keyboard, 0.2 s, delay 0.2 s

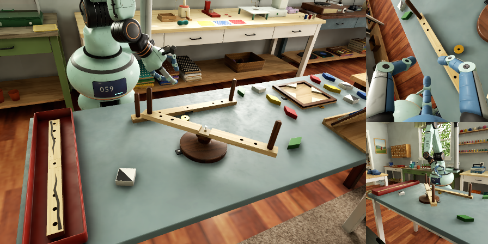R -20 427 905, 59 74 33, -48 65 -60, 52, tips 0 -34 146, 30 17 146, -29 17 147. Base. Camera 1371, 4 58 81, 100 -6 0

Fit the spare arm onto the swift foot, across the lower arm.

> d40 f23 w9 i2 e6 j3
